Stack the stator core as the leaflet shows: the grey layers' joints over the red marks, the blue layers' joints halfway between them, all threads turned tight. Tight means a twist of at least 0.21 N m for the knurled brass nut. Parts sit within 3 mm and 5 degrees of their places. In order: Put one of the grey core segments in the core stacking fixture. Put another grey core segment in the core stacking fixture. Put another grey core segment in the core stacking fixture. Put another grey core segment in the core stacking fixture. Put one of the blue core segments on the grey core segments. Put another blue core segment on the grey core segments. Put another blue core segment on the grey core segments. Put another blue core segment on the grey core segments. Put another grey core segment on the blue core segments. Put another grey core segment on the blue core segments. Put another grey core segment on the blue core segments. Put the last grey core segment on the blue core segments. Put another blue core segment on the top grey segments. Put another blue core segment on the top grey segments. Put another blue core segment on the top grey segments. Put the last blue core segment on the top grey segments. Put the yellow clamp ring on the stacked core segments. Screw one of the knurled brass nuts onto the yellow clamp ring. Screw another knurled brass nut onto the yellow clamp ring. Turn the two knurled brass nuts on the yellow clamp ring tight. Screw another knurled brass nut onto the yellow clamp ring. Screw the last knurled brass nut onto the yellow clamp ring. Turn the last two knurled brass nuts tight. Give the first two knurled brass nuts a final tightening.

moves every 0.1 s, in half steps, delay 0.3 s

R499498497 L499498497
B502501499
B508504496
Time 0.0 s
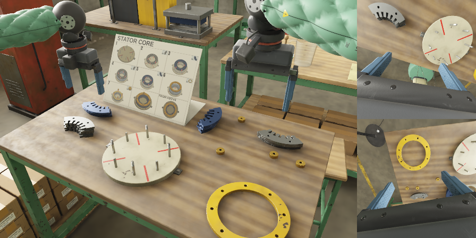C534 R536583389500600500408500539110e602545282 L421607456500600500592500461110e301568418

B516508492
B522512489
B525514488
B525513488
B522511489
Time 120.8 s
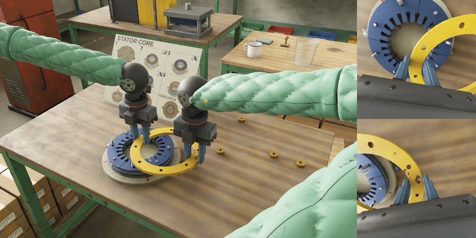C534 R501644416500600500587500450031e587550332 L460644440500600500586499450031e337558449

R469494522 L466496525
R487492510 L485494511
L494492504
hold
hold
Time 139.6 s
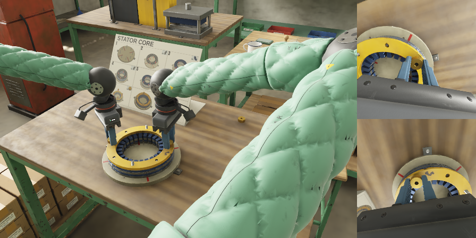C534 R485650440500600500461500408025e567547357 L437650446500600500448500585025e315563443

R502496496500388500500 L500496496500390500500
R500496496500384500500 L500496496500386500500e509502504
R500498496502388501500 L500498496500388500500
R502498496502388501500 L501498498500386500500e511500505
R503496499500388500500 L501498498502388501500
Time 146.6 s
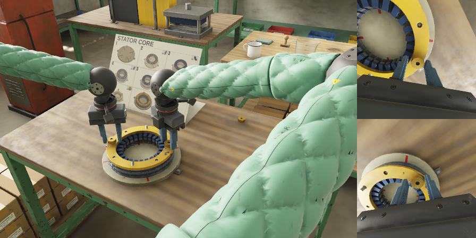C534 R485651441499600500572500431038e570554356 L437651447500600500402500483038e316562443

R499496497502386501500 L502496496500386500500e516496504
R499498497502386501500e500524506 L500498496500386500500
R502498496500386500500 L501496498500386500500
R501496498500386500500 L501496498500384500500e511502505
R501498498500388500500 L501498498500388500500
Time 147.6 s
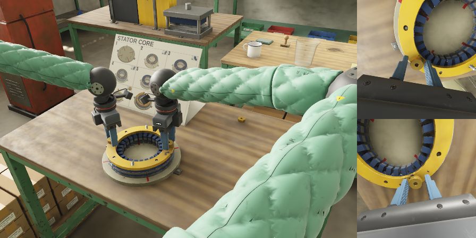C534 R484651441500600499529501596038e573563356 L437651447500600500561500420038e316559443

R501496498500386500500e498518506 L501496498500386500500e513498505
R501498498500386500500 L501498498500386500500
R501496498500384500500 L502496496500386500500e509498504
R502498496500386500500e498518506 L502498496500386500500
R502498496500388500500 L502496496500388500500
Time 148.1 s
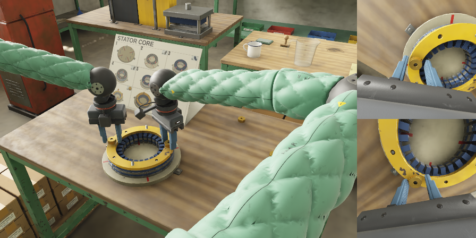C534 R485651441501600500434501575038e573565356 L437651447500600500600500509038e317558443

R502498496500396500500 L501496498500394500500e509500504
R499498497500406500500 L501496498500406500500
R499496497500434500478 L501496498500434500478e509498504
R501496498500472500500 L502498496500472500500
R501496498500512500500 L502498496500510500500
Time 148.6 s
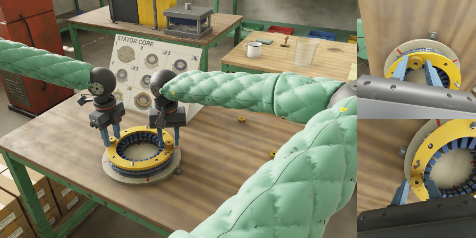C534 R485651441501600500401501486038e574568356 L437651447500600500547500588038e317556443

R503498499500544500500e492498508 L502498496502544501500
R501498498500572500500 L501498503503574499500
R501498498500596500500 L502498501501596498500e507510505
R501498498500610500500 L502500501501610498500
R501498498500612500500 L502500501503614499500e508512506
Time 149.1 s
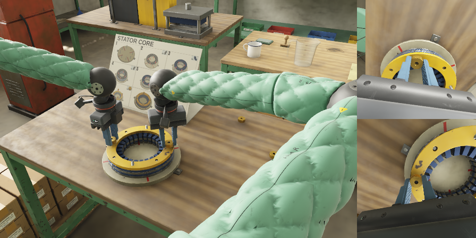C534 R484651441501600500401501485025e574568356 L437651446500600500546500589025e317556442

R499498497500614500500 L503500503503618499500
R499498497500614500500e492498508 L503500503501618498500e508512506
R498498499500614500500 L503500503501616498500
R496498498500616500500 L503500503501616498500e513508505
R496498500500612500500 L504500502501614498500
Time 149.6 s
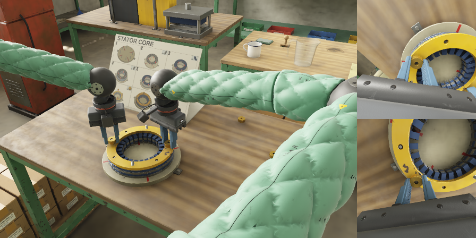C534 R485651441501600500425501566025e574567356 L437651446500600499597500522025e317558443

R496498500500614500500e490494509 L506500502501616498500e510508506
R496498500502616501500 L506500502501618498500
R497498503502614501500 L506500502501616498500e510514506
R497498503502614501500 L506500502501616498500
R496498505502614501500e490492509 L506500502501616498500e507510505
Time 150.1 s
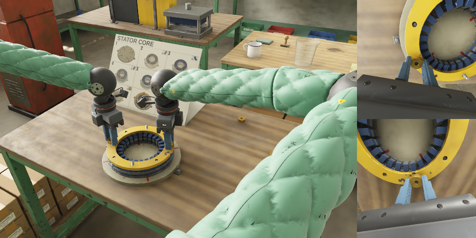C534 R485651440500600499527501596025e573564356 L437651446499600499563500422025e317559443

R496498505503612499500 L506500502499614497500
R498498506503614499500 L506500500499616497500e505508504
R498498506504612500500 L506500500501614498500
R500498506504614500500e491490507 L504500500501616498500e511508505
R500498506503614499500 L504500500501618498500
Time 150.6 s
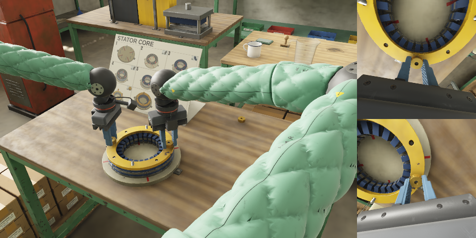C534 R485651440500600498596501527025e572560356 L437651447499600500466499406025e316561443

R500498506503614499500 L504500500501618498500e509508504
R501498507503612499500 L504500500500614500500
R502498505503616499500e487484510 L504500500500616500500e509510504
R502498505503614497500 L504500500501616498500
R503498503503614497500 L503500499501616498500e507510503
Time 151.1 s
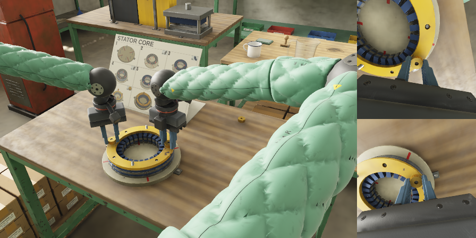C534 R484651440499600499574500433025e571557356 L437651447499600500402499480025e316561443

R503498503503610499500 L503500499500612500500
R503498503503596499500e485484509 L503498499498596499500
R504496502501570498500 L503498499498572499500
R504496502501538498500 L502496501501540498500
hold
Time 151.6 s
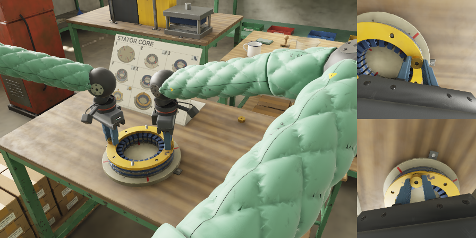C534 R484651440499600500483500401025e569551357 L437651447500600501430499571025e316563443

hold
R506494500503468499513 L500496500500470500513e507498503
R506494500503434499500 L500494500500436500500
R506494500503408499500 L500494500501408498500e504500502
R502496496501394498500 L501494498501394498500
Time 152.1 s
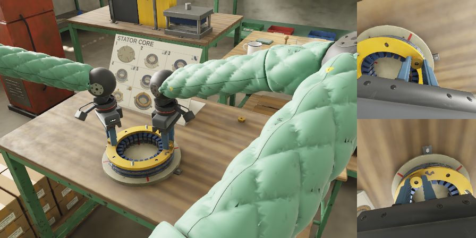C534 R484651440500600500461500408025e568548357 L437651447500600500448500585025e315564443

R500496496501388498500 L500496496500390500500e509500504
R499496497500384500500 L500496496499386502500
R502498496500388500500e504530506 L501496498502386501500e516496504
R502498496502388501500 L501498498502388501500
R502498496502384501500 L502496496500386500500e511498505
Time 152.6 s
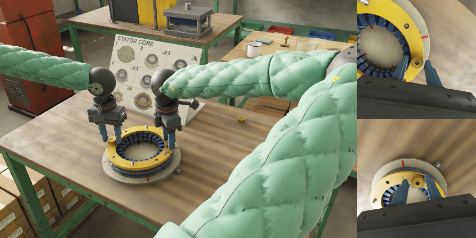C534 R485650441500600501537501407038e570553356 L437651447501600500403500524038e315562443

R501498498500386500500 L500498496498386499500
R501496498500386500500e498524510 L501498498500384500500e514498503
R499498497500386500500 L499498497500384500500
R500498496500386500500 L501496498500386500500e516498504
R502498496500386500500 L502496496500386500500
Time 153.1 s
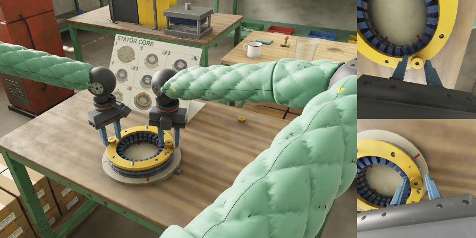C534 R485650441499600500598501482038e572558356 L437650447500600500428500431038e315561443

R501496498500384500500e499522508 L502496496500384500500e514496503
R501498498500386500500 L502496496500386500500
R499498497500386500500e496522509 L501496498500386500500
R502498496500386500500 L501498498500386500500
R502496496499386502500e498518506 L501498498500386500500e511498505
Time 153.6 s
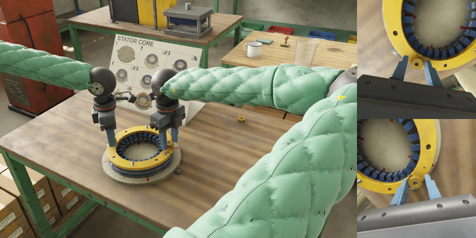C534 R485650441500600499559501581038e573562356 L437651447500600500532500405038e316559443

R502498496499386502500 L502498496500388500500
R501496498500386500500 L502496496500386500500e509496504
R501498498500386500500 L500498496500384500500
R501496498500386500500e498516506 L499496497500386500500e514496503
R502498496500386500500 L501498498500386500500
